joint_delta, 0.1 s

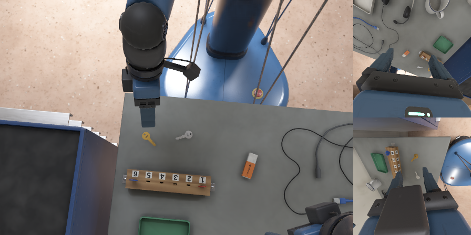R joints 10 -32 118 5 -61 69, 332 -242 925, 44 0 -90, -89 -16 -43, 55. L joints -21 23 93 0 -113 -139, 541 41 1076, 6 -3 -100, 34 -94 5, 94. Torso joints 845. Camera 477 -167 1627, -19 -2 -98, -9 100 0

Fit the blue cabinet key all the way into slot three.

R502519460513560336493
